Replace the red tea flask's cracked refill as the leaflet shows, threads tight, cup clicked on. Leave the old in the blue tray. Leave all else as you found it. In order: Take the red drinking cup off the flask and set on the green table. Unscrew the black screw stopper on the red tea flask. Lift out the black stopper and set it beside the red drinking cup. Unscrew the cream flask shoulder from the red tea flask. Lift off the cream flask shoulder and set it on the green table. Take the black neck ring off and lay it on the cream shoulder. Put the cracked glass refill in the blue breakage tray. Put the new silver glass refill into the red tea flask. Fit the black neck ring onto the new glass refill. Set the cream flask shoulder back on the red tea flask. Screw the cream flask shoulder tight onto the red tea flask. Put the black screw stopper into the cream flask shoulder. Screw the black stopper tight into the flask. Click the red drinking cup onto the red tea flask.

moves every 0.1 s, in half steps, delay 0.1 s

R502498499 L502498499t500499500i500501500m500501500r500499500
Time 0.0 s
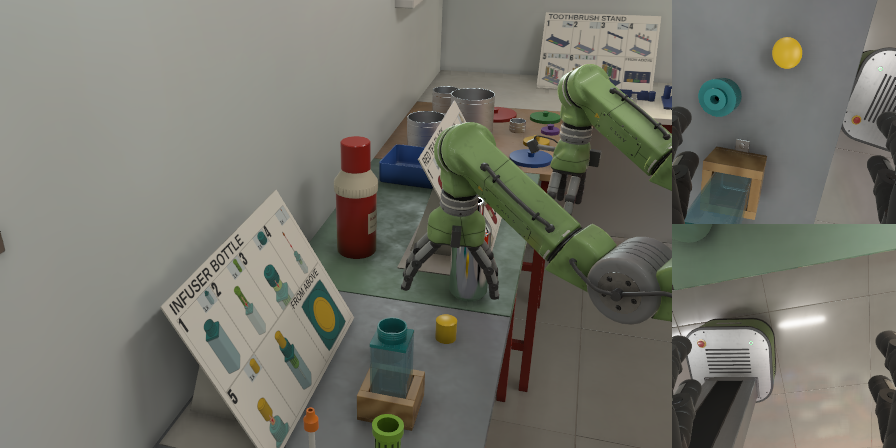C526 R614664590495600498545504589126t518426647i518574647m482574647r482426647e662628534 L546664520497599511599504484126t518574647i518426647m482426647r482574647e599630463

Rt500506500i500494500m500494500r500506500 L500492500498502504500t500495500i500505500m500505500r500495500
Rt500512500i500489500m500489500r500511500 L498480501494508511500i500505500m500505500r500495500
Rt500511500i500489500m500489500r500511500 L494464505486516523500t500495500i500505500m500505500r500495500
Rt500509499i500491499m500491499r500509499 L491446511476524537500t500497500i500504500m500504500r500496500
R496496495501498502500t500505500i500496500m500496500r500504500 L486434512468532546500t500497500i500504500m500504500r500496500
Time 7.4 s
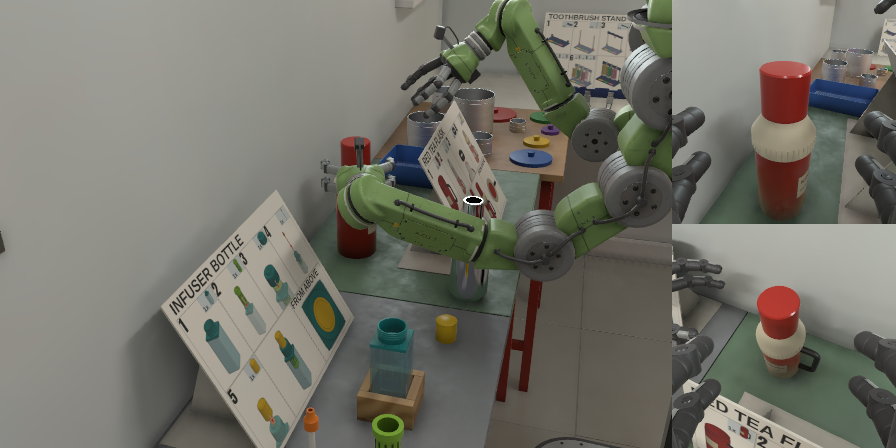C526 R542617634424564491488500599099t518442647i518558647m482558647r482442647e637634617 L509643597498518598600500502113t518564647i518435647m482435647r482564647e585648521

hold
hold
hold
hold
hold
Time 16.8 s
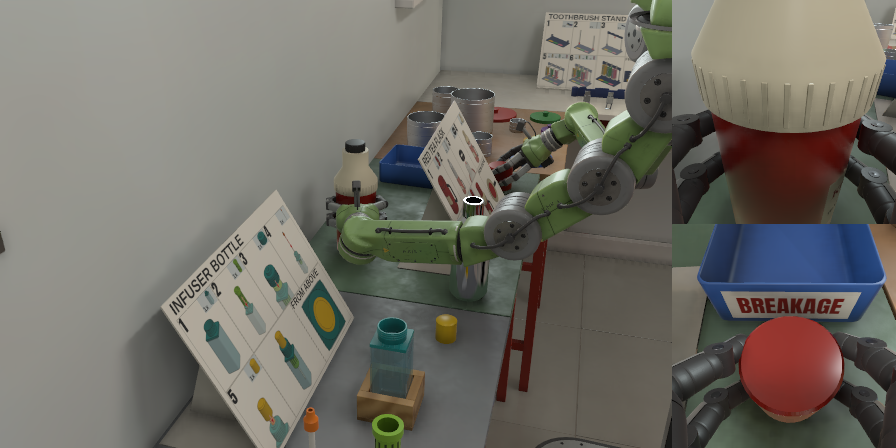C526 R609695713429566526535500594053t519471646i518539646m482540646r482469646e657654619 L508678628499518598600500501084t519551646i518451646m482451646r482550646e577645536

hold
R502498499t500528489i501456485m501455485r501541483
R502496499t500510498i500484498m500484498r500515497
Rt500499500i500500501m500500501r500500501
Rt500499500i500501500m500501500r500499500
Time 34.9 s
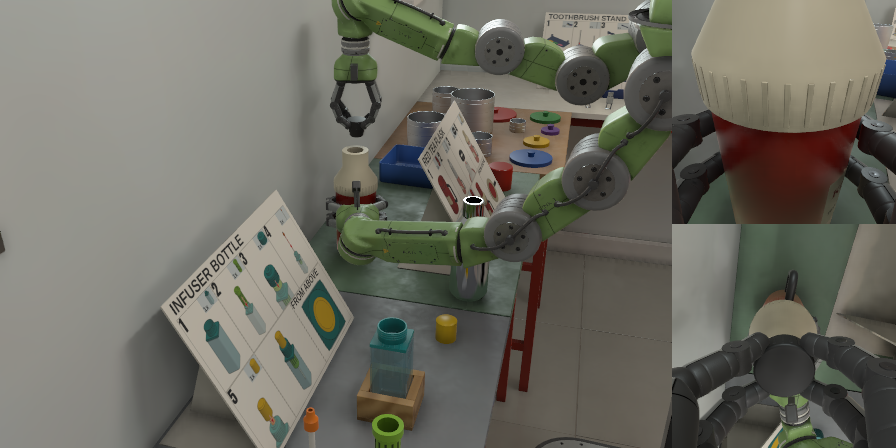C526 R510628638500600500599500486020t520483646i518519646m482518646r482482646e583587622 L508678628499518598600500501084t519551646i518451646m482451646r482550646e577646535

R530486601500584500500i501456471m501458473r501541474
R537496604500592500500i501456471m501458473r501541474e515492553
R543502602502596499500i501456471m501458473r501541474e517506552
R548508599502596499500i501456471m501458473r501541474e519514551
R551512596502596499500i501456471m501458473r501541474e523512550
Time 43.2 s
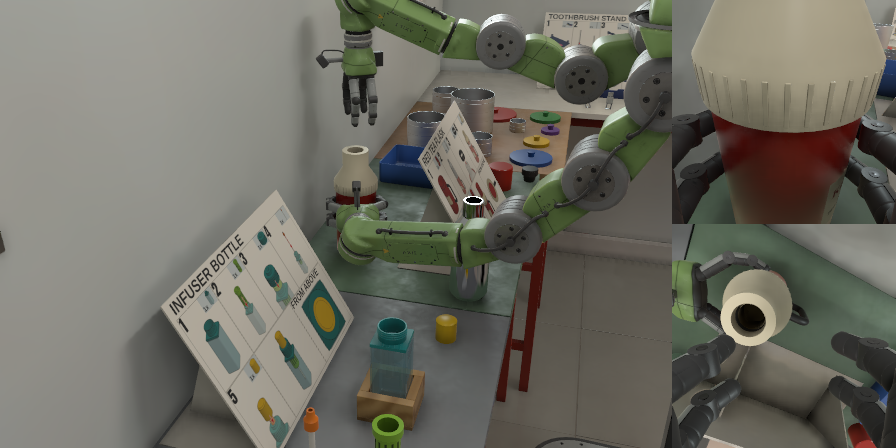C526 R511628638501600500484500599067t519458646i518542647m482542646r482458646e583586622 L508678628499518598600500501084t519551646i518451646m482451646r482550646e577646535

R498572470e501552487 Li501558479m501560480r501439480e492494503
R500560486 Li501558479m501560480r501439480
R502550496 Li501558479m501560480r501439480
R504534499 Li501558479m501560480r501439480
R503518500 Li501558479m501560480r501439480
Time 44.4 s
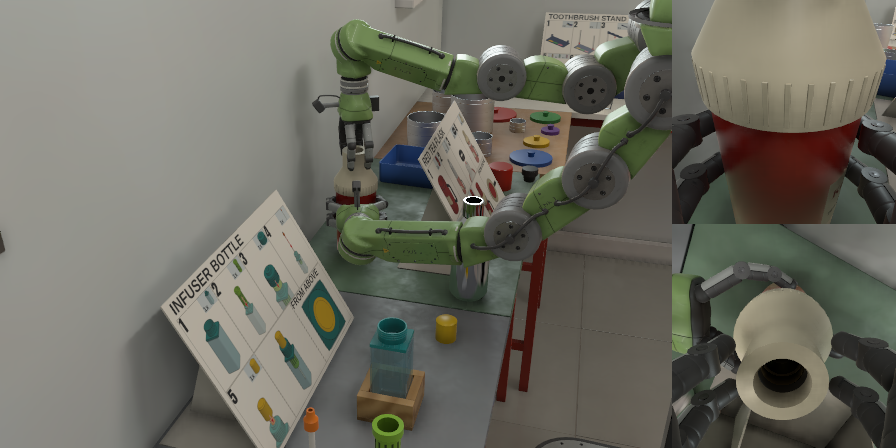C526 R509648630501600500484500599067t519458646i518542647m482542646r482458646e584600618 L508678628499518598600500501084t519551646i518451646m482451646r482550646e577646535

R503498498500506503500t500511500i500489500m500489500r500511500 Li501558479m501560480r501439480
R503498498501506502500t500512500i500488500m500488500r500512500 Li501558479m501560480r501439480
Rt500512500i500488500m500488500r500512500 Li501558479m501560480r501439480
R502500499500502500500t500503499i500495499m500495499r500505499 Li501558479m502560480r502439480
R503500500t500516495i500477492m500478493r500522493 Li502558479m502560480r502439480
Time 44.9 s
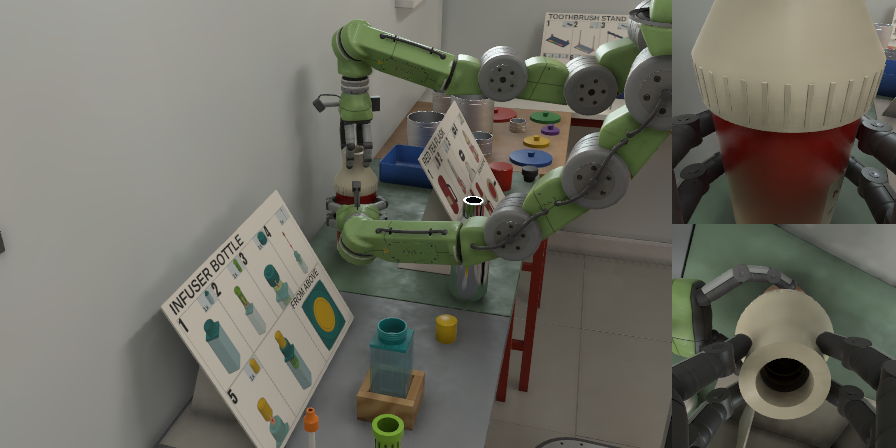C526 R509648630500600500487500599044t519471647i518530647m482530646r482471646e584600618 L508678628499518598600500501084t519551646i518451646m482451646r482550646e577646535

R503500500500490500500t500530488i500458480m500459482r500540482 Li502558479m502560480r502439480
R503498500500472500500t500538481i500449470m500450471r500550471 Li502558479m502560480r502439480
R503498498500446500500t499537482i500450471m500452473r500549472 Li502558479m502560480r502439480
R503496498500418500500 Li502558479m502560480r502439480
R503496500500398500500t498535483m500452473e494514502 Li502558479m502560480r502439480
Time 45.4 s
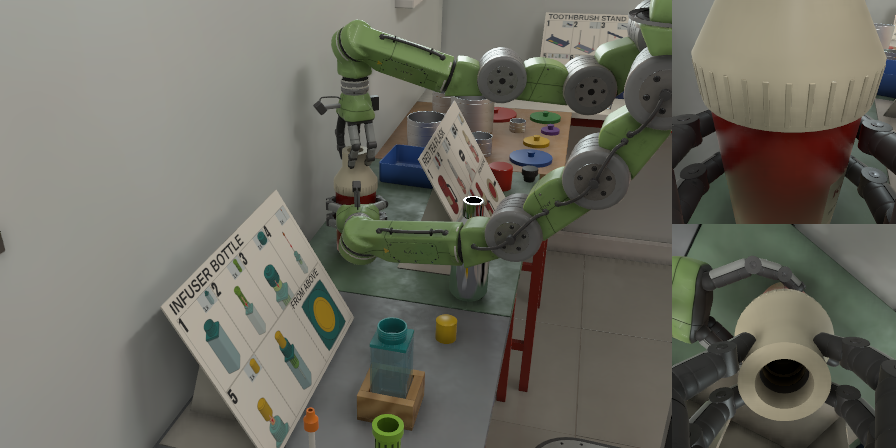C526 R509648630500600500461500592038t520474645i518528646m482527645r482473645e584601618 L508678628498518598600500502084t519551646i518451646m482451646r482550646e578646535

R503496500500390500500 Li502558479m502560480r502439480e491494504
R503496500500390500500 Li502558479m502560480r502439480
R502496499500390500500e491516501 Li502558479m502560480r502439480e492490503
R504496499500390500500 Li502558479m502560480r502439480
R503496498500390500500 Li502558479m502560480r502439480
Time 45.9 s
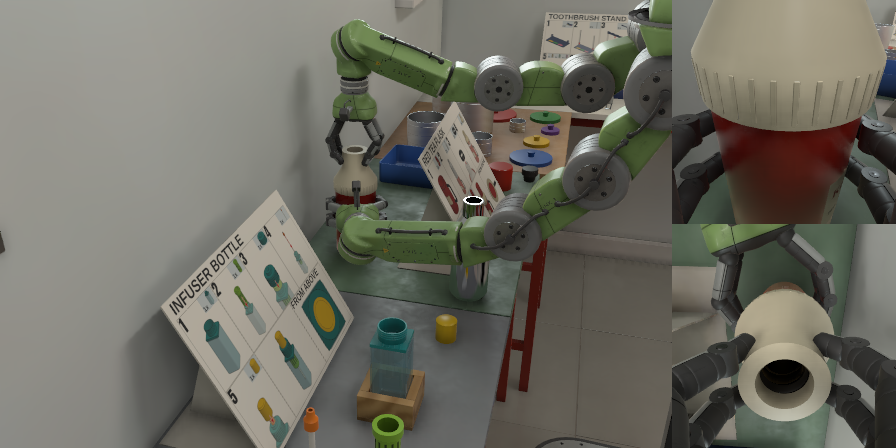C526 R509648630500600500401500517038t519474645i518528646m482527645r482473645e583605618 L508678628498518598600500502084t519551646i518451646m482451646r482550646e577646535

R503496498500390500500 Li502558479m502560480r502439480
R503496498499390498500 Li502558479m502560480r502439480
R503496498499392498500 Li502558479m502560480r502439480
R504498499500392500500 Li502558479m502560480r502439480
R504496499500390500500 Li502558479m502560480r502439480
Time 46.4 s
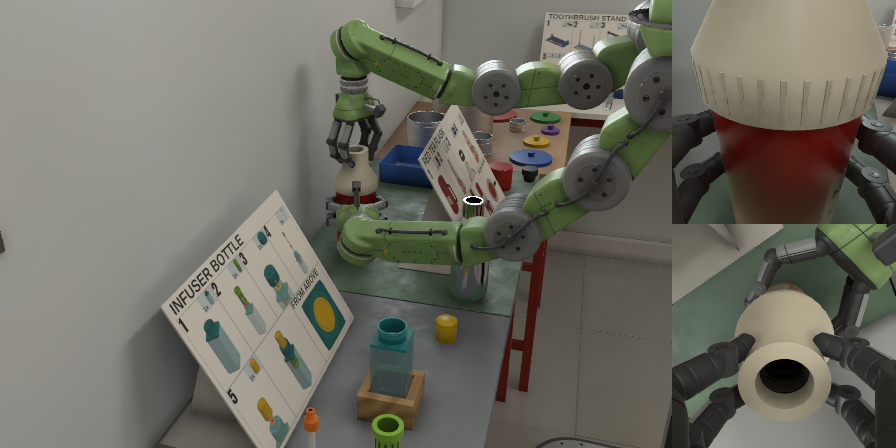C526 R509648630501600500433500426038t519474645i518528646m482527645r482473645e582607619 L508678628498518598600500502084t519551646i518451646m482451646r482550646e577646535

R504496499500390500500 Li502558479m502560480r502439480
R503496498500390500500 Li502558479m502560480r502439480
R504496499500390500500 Li502558479m502560480r502439480
R504496499500392500500 Li502558479m502560480r502439480
R504496499500392500500 Li502558479m502560480r502439480
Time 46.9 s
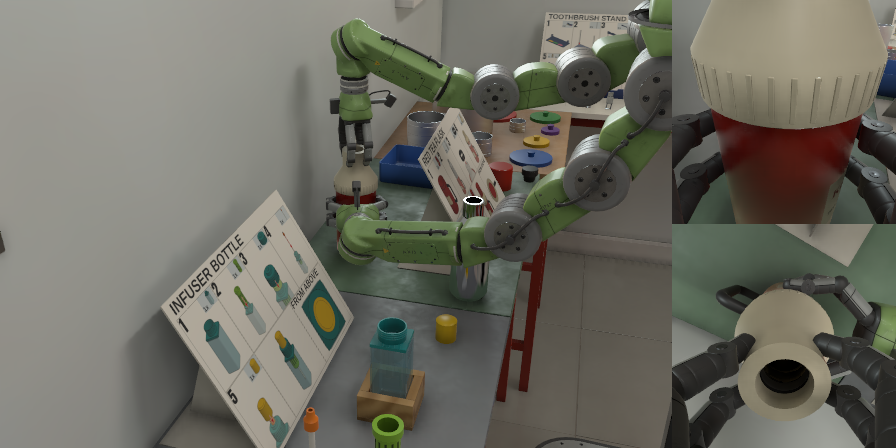C526 R509648630500600500528500404038t519474645i518528646m482527645r482473645e581610619 L508678628498518598600500502084t519551646i518451646m482451646r482550646e577646535

R504496499500392500500 Li502558479m502560480r502439480
R504496499500392500500 Li502558479m502560480r502439480
R504496499500406500500 Li502558479m502560480r502439480
R504496499500432500500 Li502558479m502560480r502439480
R504496499500460500500 Li502558479m502560480r502439480
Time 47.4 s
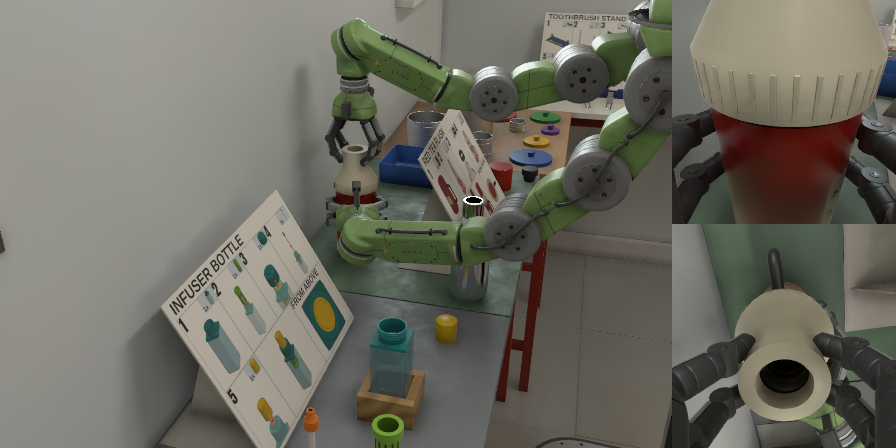C526 R508648630500600500593500464038t519474645i518528646m482527645r482473645e581611619 L508678628498518598600500502084t519551646i518451646m482451646r482550646e577646535

R504496499500482500500 Li502558479m502560480r502439480
Li502558479m502560480r502439480
Li502558479m502560480r502439480
Li502558479m502560480r502439480
R504496499500498500500t499519493i501471490m501473490r501527490 Li502558479m502560480r502439480
R504496499500494500500t501500500i500499500m500499500r500501500 Li502558479m502560480r502439480
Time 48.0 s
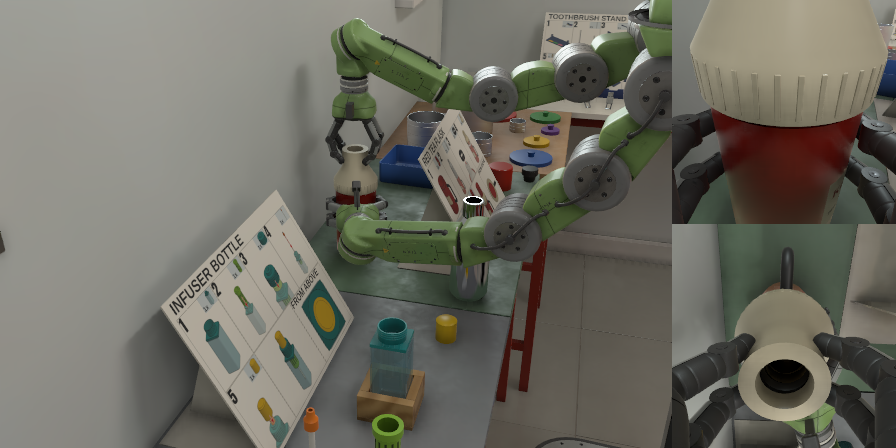C526 R508648630500600500597500476038t519473645i518528646m482527645r482473645e581611619 L508678628498518598600500502084t519551646i518451646m482451646r482550646e577646535

R504498499500494500500t500499500i500501500m500501500r500499500 Li502558479m502560480r502439480
Rt500499500i500501500m500501500r500499500 Li502558479m502560480r502439480
Rt499499500i500501500m500501500r500499500 Li502558479m502560480r502439480
Rt500498500i500501500m500501500r500498500 Li502558479m502560480r502439480
R506498498500512500500t499493500i500505500m500506500r500493500 Li502558479m502560480r502439480
R506498498500534500500t499492500i500506500m500507500r500492500 Li502558479m502560480r502439480
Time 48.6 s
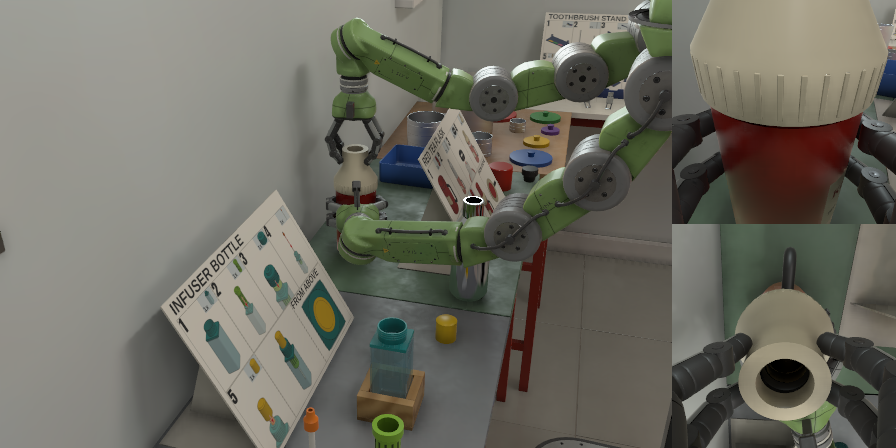C526 R508648630500600500598500479045t519470646i518531646m482531646r482470646e581611619 L508678628498518598600500502084t519551646i518451646m482451646r482550646e577646535

R504498499500562500500t499494501m500506501r500495501e499500498 Lt500456492i502558479m502560480r502439480
R504498499500590500500t500498501m500502501 Li502558479m502560480r502439480e494496502
R504498499500608500500i500500501e498496501 Li502558479m502560480r502439480
R504498499500614500500t500501500 Li502558479m502560480r502439480
R504500499500614500500 Li502558479m502560480r502439480
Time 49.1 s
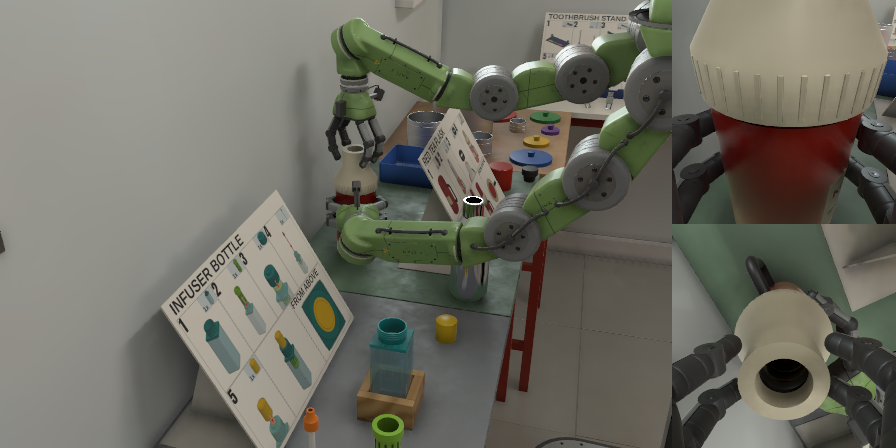C526 R508648630500600500566500425058t519463647i518537646m482537647r482463647e581610619 L508678628499518598600500501084t519551646i518451646m482451646r482550646e577646535

R504496499500614500500e500492500 Li502558479m502560480r502439480
R504498499500614500500 Li502558479m502560480r502439480
R504498499500614500500 Li502558479m502560480r502439480
R503498498500614500500e500490503 Li502558479m502560480r502439480
R504498499500614500500 Li502558479m502560480r502439480
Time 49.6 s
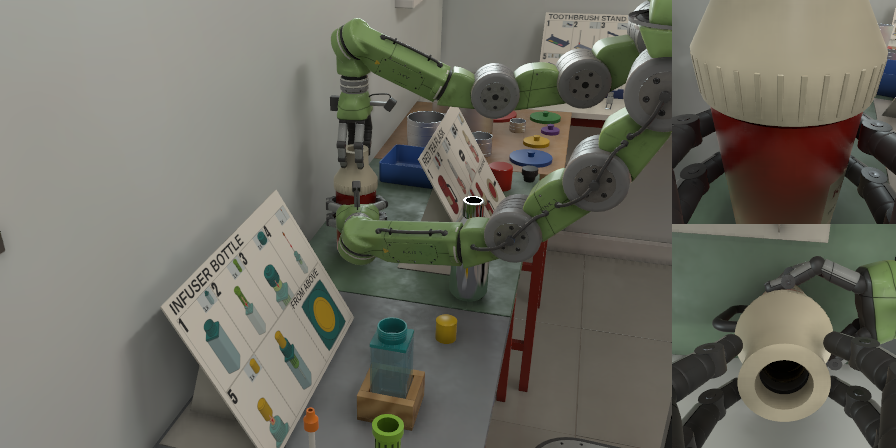C526 R509648630500600500467500406057t519463647i518536647m482537647r482463647e581609619 L508678628499518598600500501084t519551646i518451646m482451646r482550646e577646535

R503498500500614500500 Li502558479m502560480r502439480
R503498500500614500500e500488503 Li502558479m502560480r502439480
R503498498500614500500 Li502558479m502560480r502439480
R504498499500614500500 Li502558479m502560480r502439480
R504498499500614500500 Li502558479m502560480r502439480
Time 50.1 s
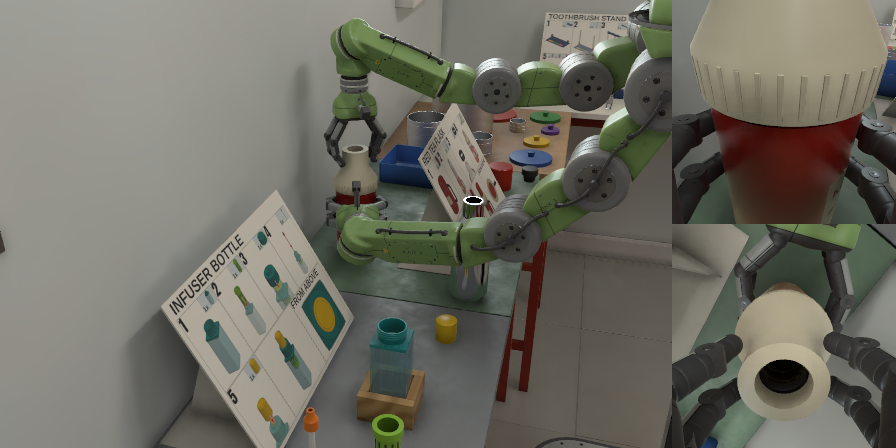C526 R509648630500600500402500482057t519463647i518536647m482537647r482463647e582606619 L508678628499518598600500501084t519551646i518451646m482451646r482550646e577646535

R503498500500614500500e503488500 Li502558479m502560480r502439480
R502498499501614502500 Li502558479m502560480r502439480
R503498498501614502500 Li502558479m502560480r502439480
R503498498500600500500 Li502558479m502560480r502439480
R504500499500578500500 Li502558479m502560480r502439480
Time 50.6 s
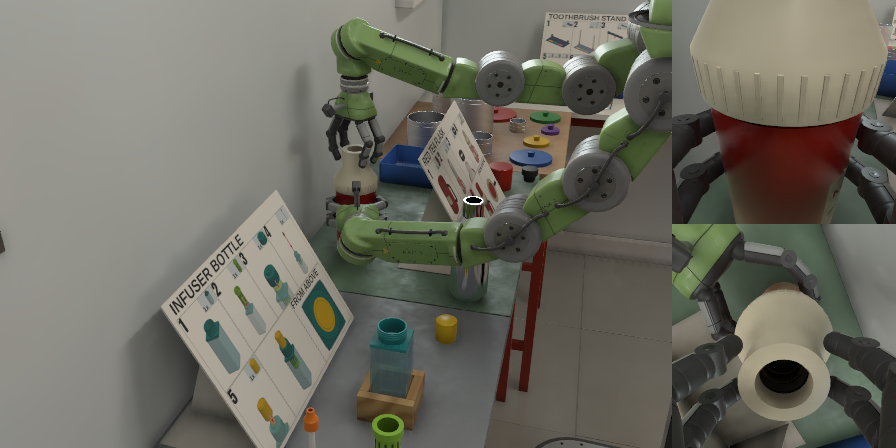C526 R509648630500600500436500577057t519463647i518536647m482537647r482463647e584602618 L508678628499518598600500501084t519551646i518451646m482451646r482550646e577646535

R503498500500550500500 Li502558479m502560480r502439480
R503498500500522500500e500502500 Li502558479m502560480r502439480
Li502558479m502560480r502439480e492492503
Li502558479m502560480r502439480
Li502558479m502560480r502439480
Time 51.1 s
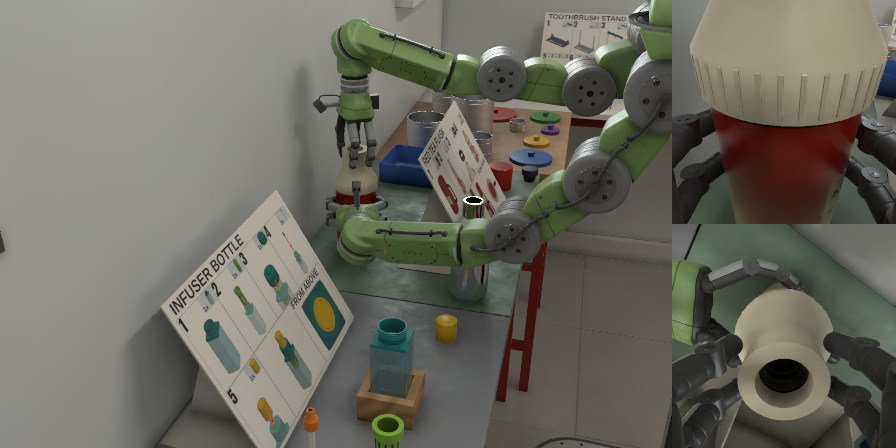C526 R509648630500600500471500596057t519463647i518536647m482537647r482463647e584600618 L508678628499518598600500501084t519551647i518451646m482451646r482550646e577647535

Li502558479m502560480r502439480
Li502558479m502560480r502439480
Rt500503500i500497500m500497500r500503500 Li502558479m502560480r502439480
R503498498500504503500t500508500i500491500m500492500r500508500 Li502558479m502560480r502439480
R503498498500508503500t500512500i500488500m500488500r500512500 Li502558479m502560480r502439480
R503500500500506500500t500504499i500493498m500493499r500507499 Li502558479m502560480r502439480
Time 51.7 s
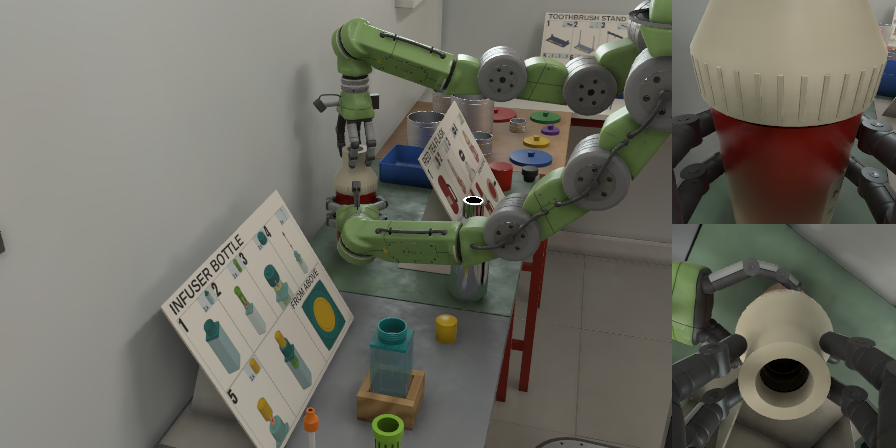C526 R509648630499600500473500596047t519469647i518532647m482532647r482468647e584600618 L508678628499518598600500501084t519551647i518451646m482451646r482550646e577646535

R503500500500498500500t500515495i500476491m500476492r500523492 Li502558479m502560480r502439480
R503500500500482500500t500530487i500458479m500458480r500541480 Li502558479m502560480r502439480
R503498498500460500500t500538482i500449470m500449471r500551471 Li502557479m502560480r502439480
R503496498500432500500t499536483i500450471m500451472 Li502558479m502560480r502439480
R503496498500408500500r500549472e491516501 Li502557479m502560480r502439480e494498502
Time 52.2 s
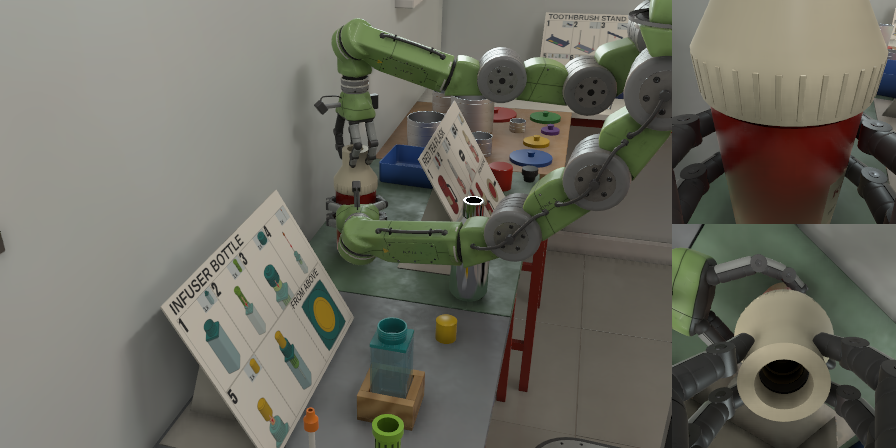C526 R509648630500600500455500589039t520473645i518528646m482528645r482473646e584601618 L508678628498518598600500502084t519551647i518451646m482451646r482550646e577646535

R503496500500396500500 Li502557479m502560480r502439480
R503496500500390500500 Li502557479m502560480r502439480
R504496499500390500500 Li502558479m502560480r502439480
R503496498500390500500 Li502558479m502560480r502439480
R502496499500392500500e490512503 Li502557479m502560480r502439480e496496501
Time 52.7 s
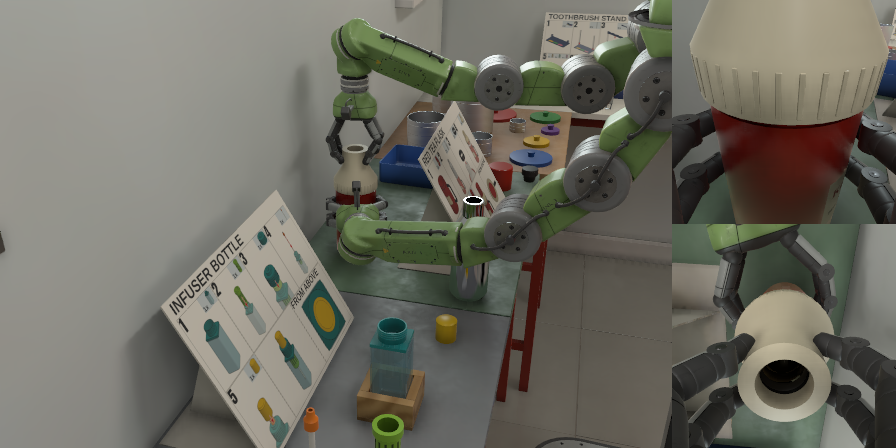C526 R509648630500600500401500513039t519473645i518528646m482528645r482473646e583605619 L508678628498518598600500502084t519551647i518451646m482451646r482550646e577646535

R503496500500392500500 Li502557479m502560480r502439480
R504496499500390500500 Li502558479m502560480r502439480
R504496499500390500500 Li502558479m502560480r502439480
R503496498500392500500 Li502557479m502560480r502439480
R504496499500392500500 Li502557479m502560480r502439480
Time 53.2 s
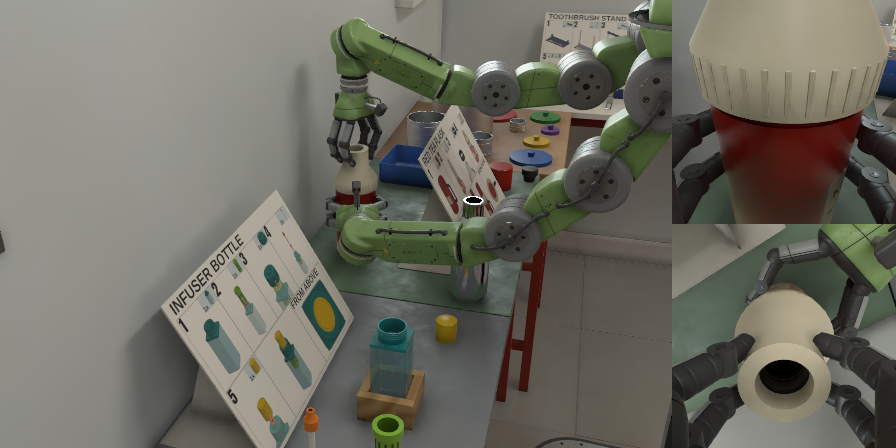C526 R509648630500600500436500423039t519473645i518528646m482528645r482473646e582608619 L508678628498518598600500502084t519551647i518451646m482451646r482550646e577646535

R504496499500390500500 Li502557479m502560480r502439480
R504496499500390500500 Li502557479m502560480r502439480
R504494499500390500500 Li502557479m502560480r502439480
R504496499500392500500 Li502557479m502560480r502439480
R504496499500392500500 Li502557479m502560480r502439480
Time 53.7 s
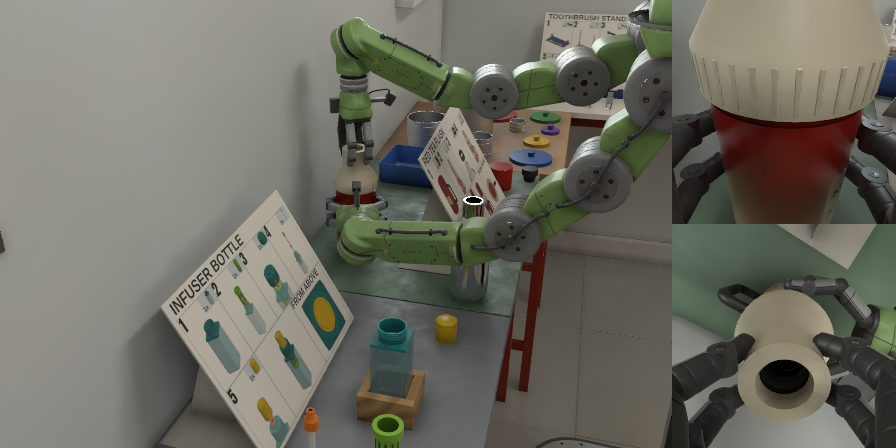C526 R508647630501600500531500405039t519473645i518528646m482528645r482473646e581609619 L508678628498518598600500502084t519551647i518451646m482451646r482550646e577646535

R504494499500390500500 Li502557479m502560480r502439480
R504496499500392500500 Li502557479m502560480r502439480
R504496499500398500500 Li502557479m502560480r502439480
R504496499500418500500 Li502557479m502560480r502439480
R504496499500444500500 Li502557479m502560480r502439480
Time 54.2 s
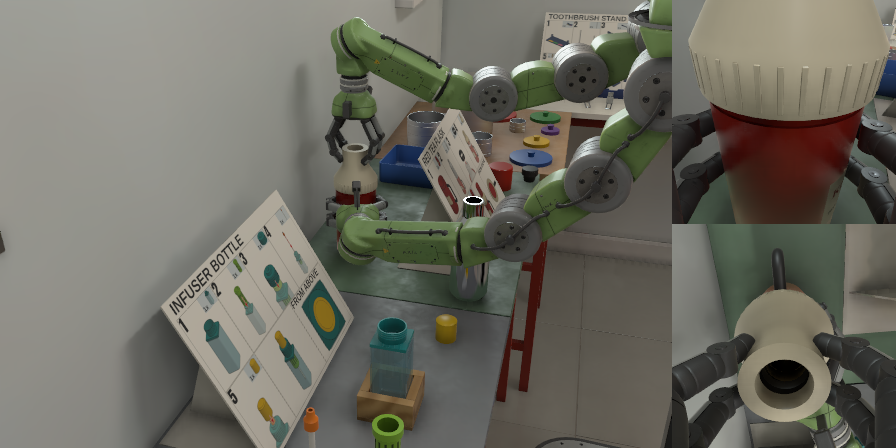C526 R508647630500600501596500471039t519473645i518528646m482528645r482473646e581611619 L508678628498518598600500502084t519551647i518451646m482451646r482550646e577646535

R504496499500472500500 Li502557479m502560480r502439480
Li502557479m502560480r502439480
Li502557479m502560480r502439480
R504496499500500500500 Li502557479m502560480r502439480
Rt499527489i501460482m501461482r501539482 Li502557479m502560480r502439480
R504496499500496500500t500510497i500485496m500485496r500515496 Li502557479m502560480r502439480
R504496499500492500500t500499500i500500501m500500501r500500501 Li502557479m502560480r502439480
